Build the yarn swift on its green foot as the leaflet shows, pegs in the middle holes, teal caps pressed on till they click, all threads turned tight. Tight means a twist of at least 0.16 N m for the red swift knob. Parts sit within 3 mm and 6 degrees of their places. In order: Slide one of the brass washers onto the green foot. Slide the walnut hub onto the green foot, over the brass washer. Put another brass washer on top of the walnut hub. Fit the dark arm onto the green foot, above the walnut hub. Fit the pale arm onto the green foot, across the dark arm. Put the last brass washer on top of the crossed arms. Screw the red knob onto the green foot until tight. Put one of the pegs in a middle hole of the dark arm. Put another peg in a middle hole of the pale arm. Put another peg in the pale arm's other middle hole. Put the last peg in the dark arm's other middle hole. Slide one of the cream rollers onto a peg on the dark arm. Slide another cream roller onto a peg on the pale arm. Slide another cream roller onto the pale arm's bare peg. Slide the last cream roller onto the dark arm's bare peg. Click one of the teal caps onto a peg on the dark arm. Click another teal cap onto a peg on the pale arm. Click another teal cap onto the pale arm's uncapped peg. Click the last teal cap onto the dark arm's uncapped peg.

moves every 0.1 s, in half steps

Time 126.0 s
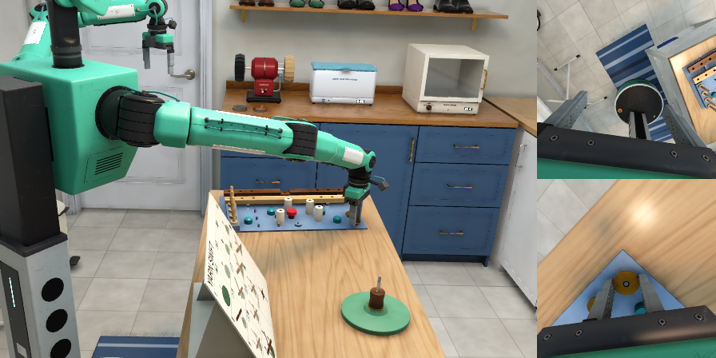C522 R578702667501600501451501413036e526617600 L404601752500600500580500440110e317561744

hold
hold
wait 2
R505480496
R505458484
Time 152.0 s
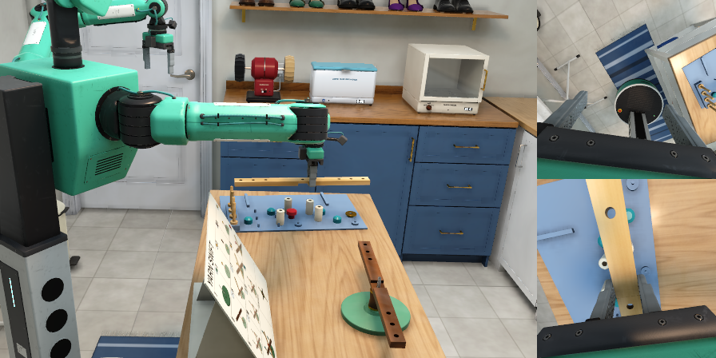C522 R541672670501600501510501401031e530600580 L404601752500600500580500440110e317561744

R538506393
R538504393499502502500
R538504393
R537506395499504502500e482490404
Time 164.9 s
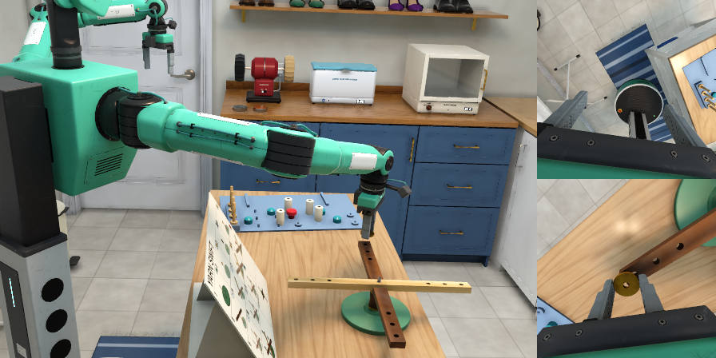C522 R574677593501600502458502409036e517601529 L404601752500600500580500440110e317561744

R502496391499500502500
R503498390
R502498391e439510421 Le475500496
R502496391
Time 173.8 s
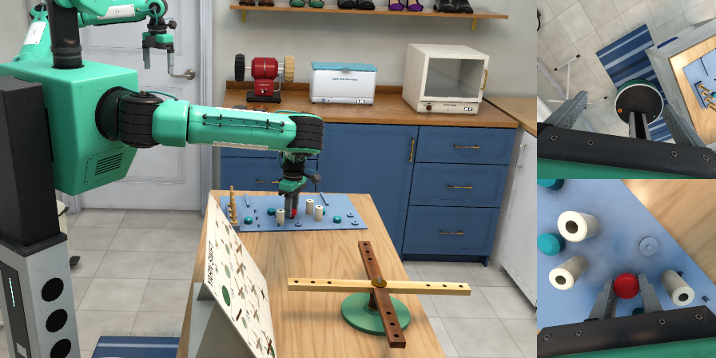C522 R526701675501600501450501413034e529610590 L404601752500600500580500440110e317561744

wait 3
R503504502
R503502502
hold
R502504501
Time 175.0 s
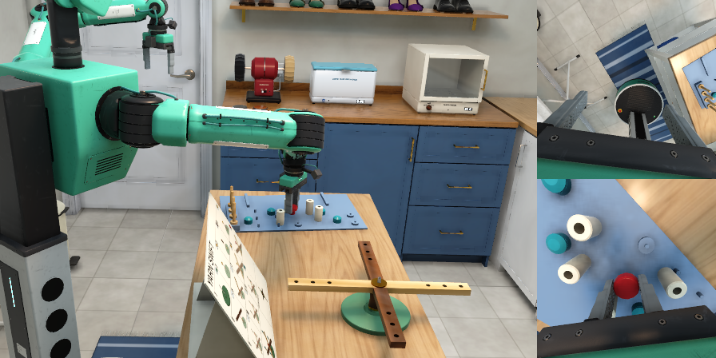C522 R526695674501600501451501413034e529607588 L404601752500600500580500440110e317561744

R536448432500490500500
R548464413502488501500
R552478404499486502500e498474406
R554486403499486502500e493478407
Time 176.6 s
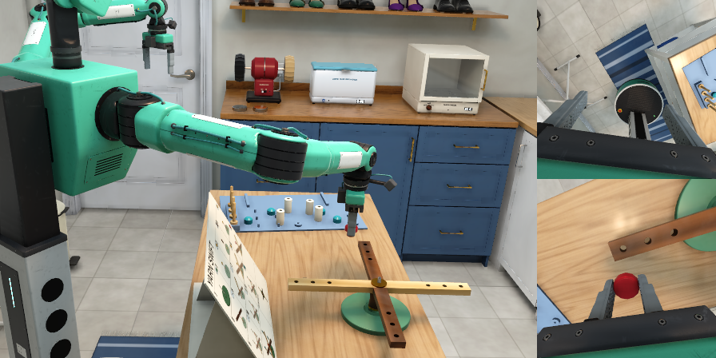C522 R563675592500600502489502401034e512601520 L404601752500600500580500440110e317561744

R532486394499486502500e445508433
R528486393497486500500e444510435
R525488394498486499500e444510438
R525488391500486500500e445512443
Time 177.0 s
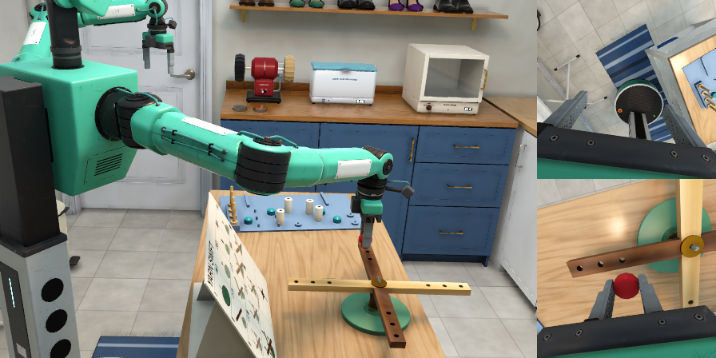C522 R569671569501600501499501400034e503602509 L404601752500600500580500440110e317561744

R524488393499488502500
R522496398499488502500
R519508409500488500500
R514524438500492500500
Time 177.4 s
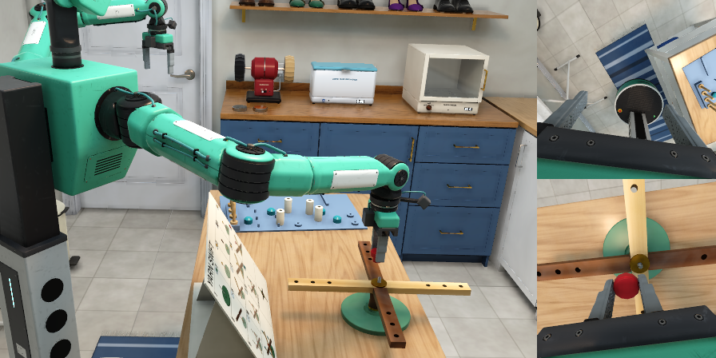C522 R572669547500600502508502400034e495603502 L404601752500600500580500440110e317561744

R510536470
R506528492
hold
hold
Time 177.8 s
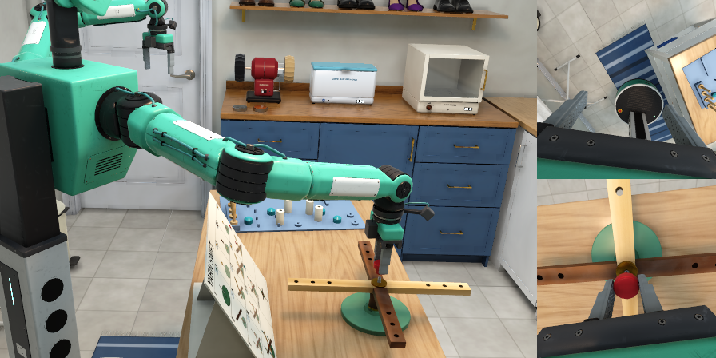C522 R573673543500600501510501400034e495603502 L404601752500600500580500440110e317561744

R503506500
hold
R504510501
R504516501
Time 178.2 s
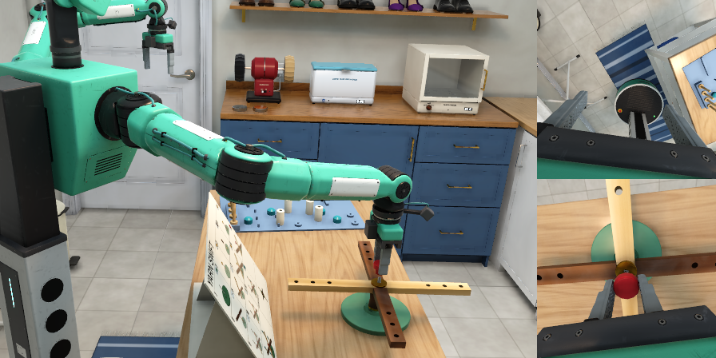C522 R573673542500600501510501400034e495603502 L404601752500600500580500440110e317561744

R504518501
R504518501
R503516502
R502516501e482506484
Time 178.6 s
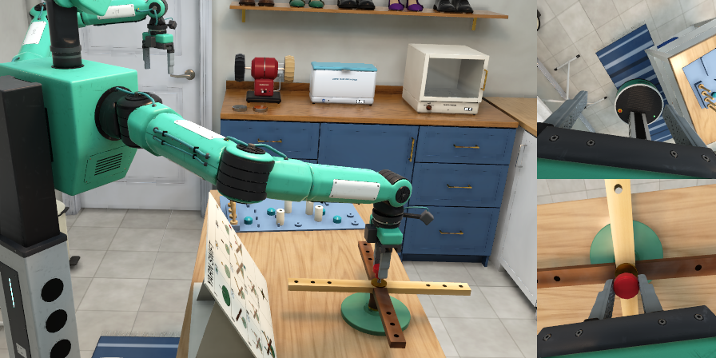C522 R573676543500600501510501400034e495603502 L404601752500600500580500440110e317561744

R504516501e478510483
R504504501500500500500e480502483
hold
hold
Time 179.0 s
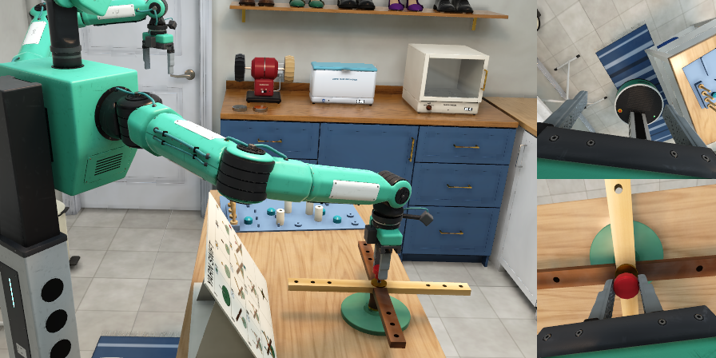C522 R573677543501600501510501400034e495603502 L404601752500600500580500440110e317561744

hold
hold
hold
R504508501
hold
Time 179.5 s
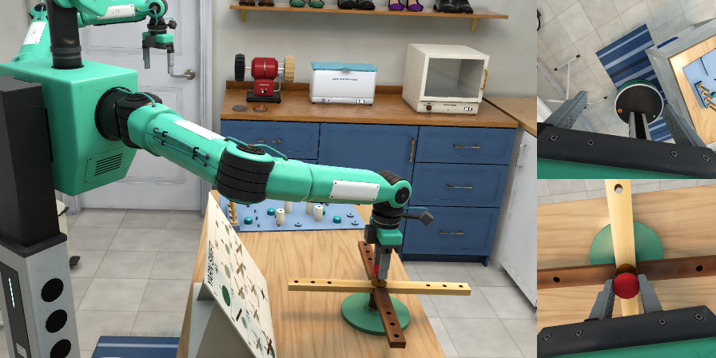C522 R573677543501600501510501400034e495603502 L404601752500600500580500440110e317561744

R503508502
hold
hold
R503506500500498503500
R503510500
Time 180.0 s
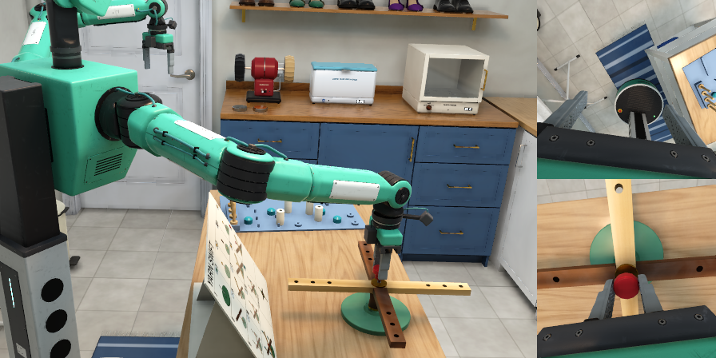C522 R573677543500600501510501401034e496603502 L404601752500600500580500440110e317561744

R503514500
R504514501
R504512501
R503504500
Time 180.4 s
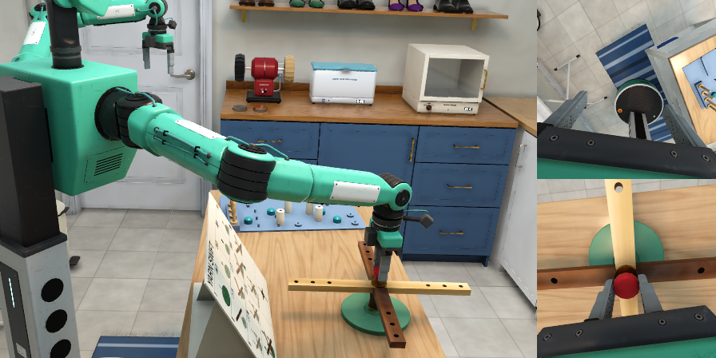C522 R573678542500600501510501401034e496603503 L404601752500600500580500440110e317561744

hold
hold
hold
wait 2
R503504502500544500500
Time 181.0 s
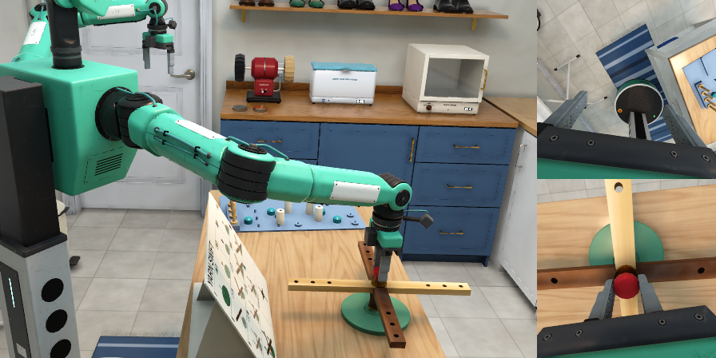C522 R573678542500600501507501400034e496603502 L404601752500600500580500440110e317561744

R503504502500588500500
R503504502499606502500e478504483
R502504501499608502500
R502504501500608500500
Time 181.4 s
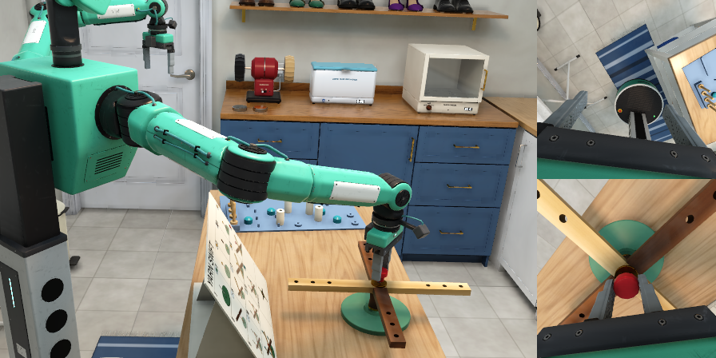C522 R573678543500600501435501424034e496603502 L404601752500600500580500440110e317561744

R502504501499608502500e480502483
R502504501499606502500
R502504501499608502500
R502504501499608502500e478502483
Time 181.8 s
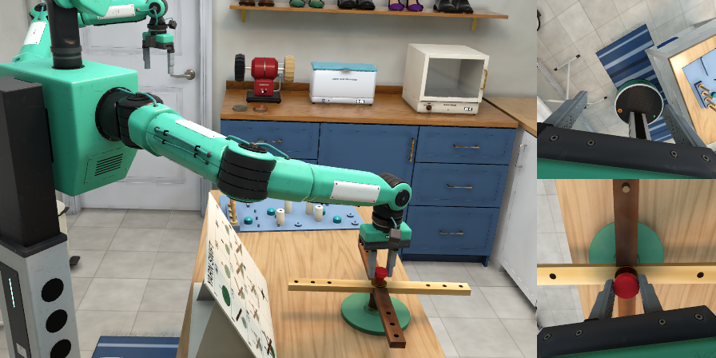C522 R573678543501600501400501492034e496603502 L404601752500600500580500440110e317561744

R502504501499606502500
R502504501500608503500
R502504501502608501500e479506482
R502504501499608502500
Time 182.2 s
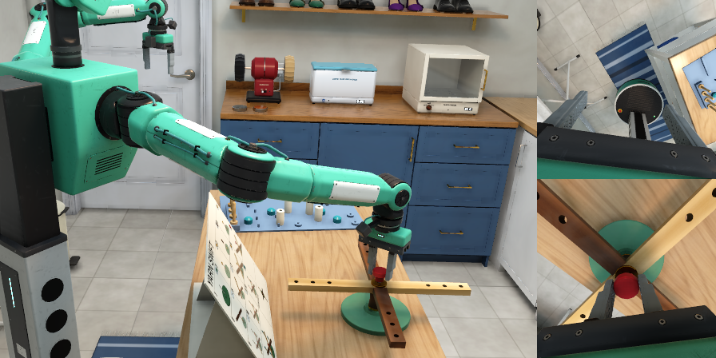C522 R573678543501600501425500566034e496603502 L404601752500600500580500440110e317561744

R502504501500606503500
R502504501502606501500e482500484
R502504501500606500500
R502504501502608501500e480504483
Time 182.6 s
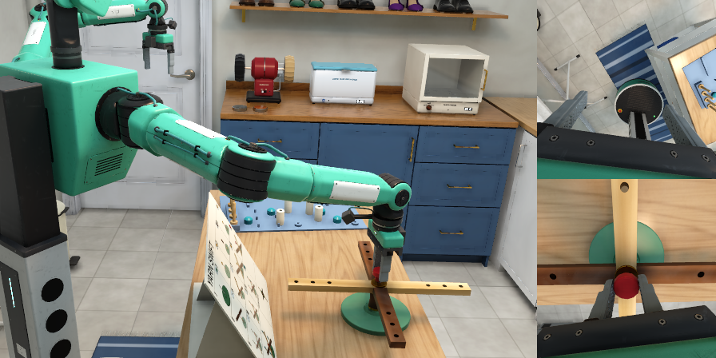C522 R573678542501600501493499600034e496603502 L404601752500600500580500440110e317561744

R502504501502608501500
R502504501502608501500e482502484
R502504501502606501500
R502504501500608500500e482502484
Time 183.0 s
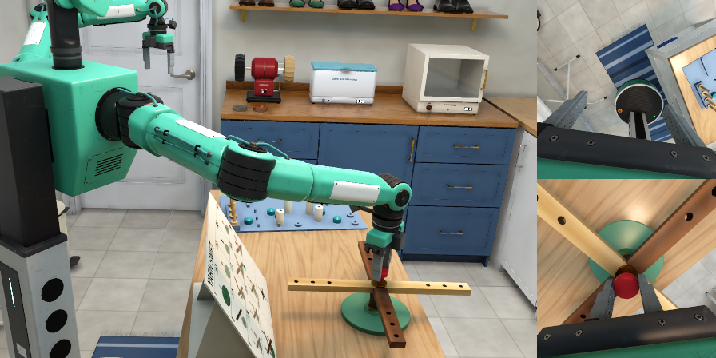C522 R573678542501600501566499575034e496602502 L404601752500600500580500440110e317561744

R502504501500608500500
R502504501502608501500e480504483
R502504501502606501500
R502504501500606500500e479504482 Le474502498
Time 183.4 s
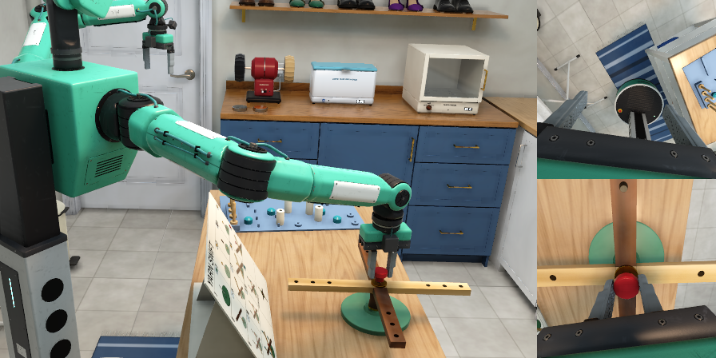C522 R573678542501600501600499505034e496603502 L404601752500600500580500440110e317562744

R502504501500608500500
R503504502500606500500e482500484
R503504502500598500500
R503504502500564500500
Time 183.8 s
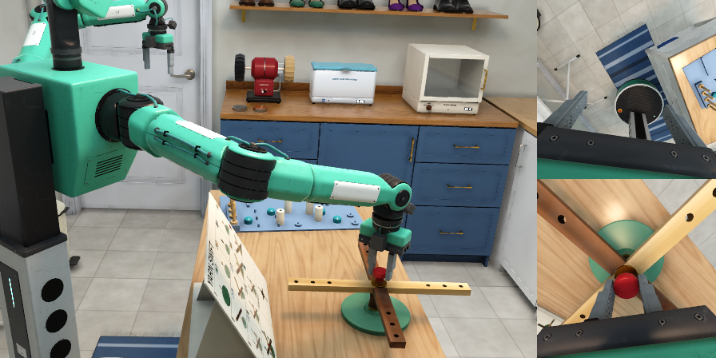C522 R573678542500600501578500437034e496603503 L404601752500600500580500440110e317562744

L504502501
hold
hold
R502504501500500500510
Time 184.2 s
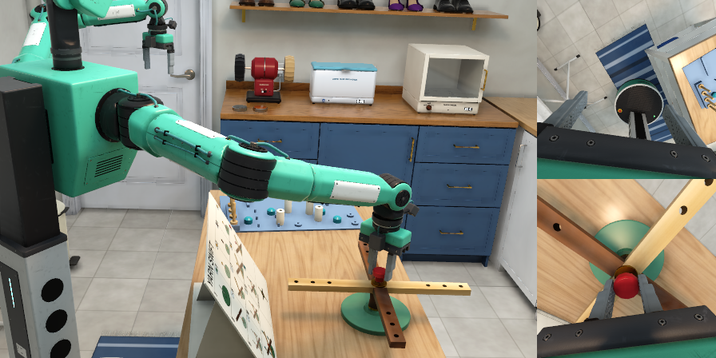C522 R573678542500600501575500434035e496602503 L404601752500600500580500440110e317562744

hold
hold
hold
R506508499500492500500
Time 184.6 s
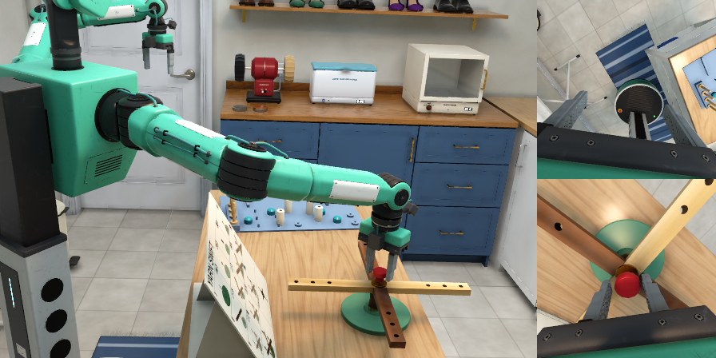C522 R573678543501600501575500434044e496602502 L404601752500600500580500440110e317562744

R504506501502454501500e480506483 Le472502497
R504506501502414501500
R504506501500398500500e482502484
R504506501500392500500 Le474494495
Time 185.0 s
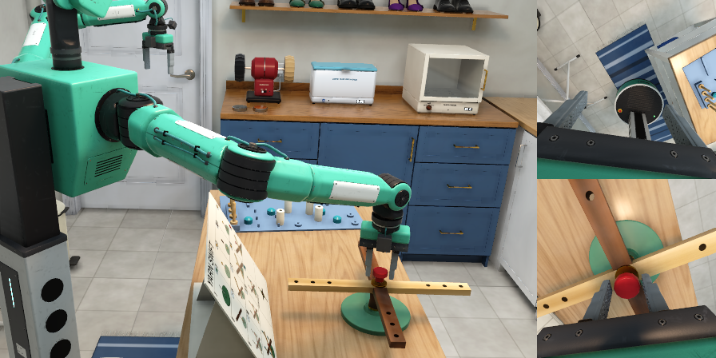C522 R573678543501600501599499489044e496603502 L404601752500600500580500440110e317562744

R503504502500390500500e482502484
R504506501500390500500
R503508500500392500500e480504483
R504506501500392500500e480502483
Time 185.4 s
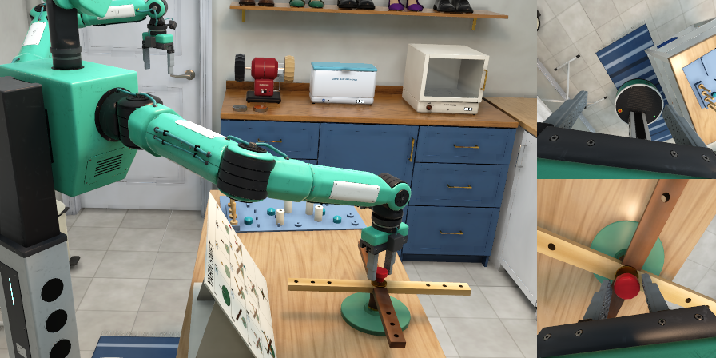C522 R573678543501600501577499564044e496603502 L404601752500600500580500440110e317562744

R504504501500392500500
R504504501499392502500e478504483
R503506500499392502500
R504506501502392501500
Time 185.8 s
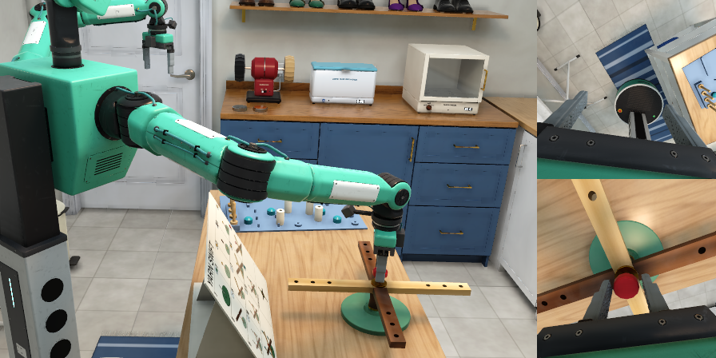C522 R573678542501600501508499600044e496603502 L404601752500600500580500440110e317561744

R503508500502390501500e480504483
R503506502500392500500e479506482
R504506501500394500500
R504504501500390500500e482498484
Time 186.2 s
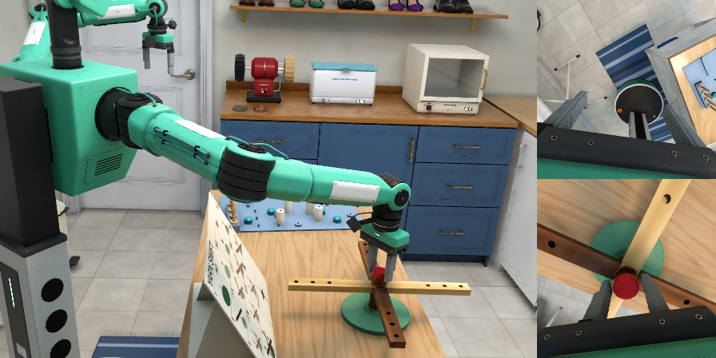C522 R573678542501600501434500575044e496603502 L404601752500600500580500440110e317561744

R504504501502392501500
R503506500500392503500e482502484
R503506500499392502500
R503506502500392500500e479506482 Le472502497
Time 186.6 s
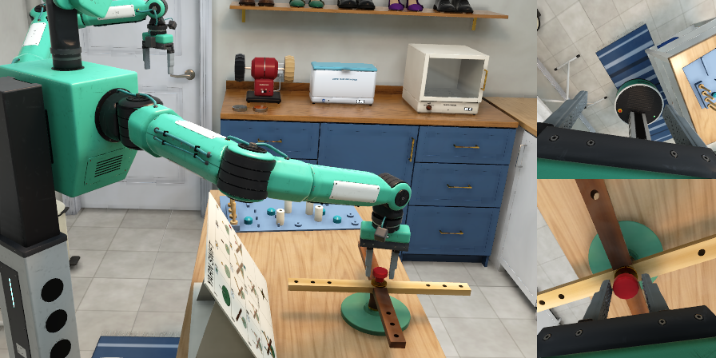C522 R573678543501600501400501504044e496603502 L404601752500600500580500440110e317562744

R504506501502390501500
R504506501502392501500
R504506501500392500500e482502484
R503506502500392500500
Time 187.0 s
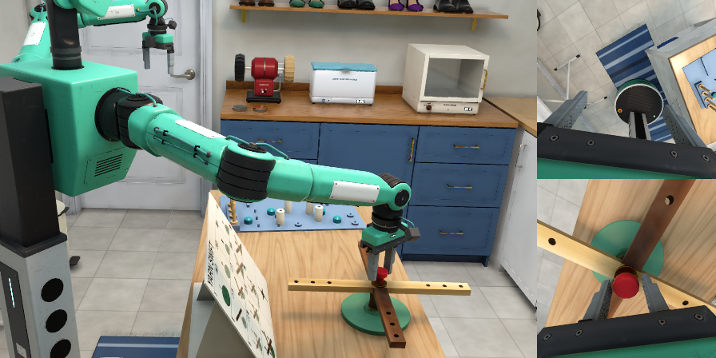C522 R573678543501600501427501431044e496603502 L404601752500600500580500440110e317562744

R504506501499392502500e478504483
R503504500500392503500
R504506501502390501500
R503508500500398500500e479504482
